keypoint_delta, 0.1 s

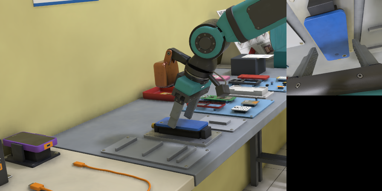R 70 316 1014, -35 91 24, -58 0 -82, 72. Base. Camera 367, -2 24 97, 100 9 0

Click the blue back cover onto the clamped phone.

R505472496522501532478501470 B500500500
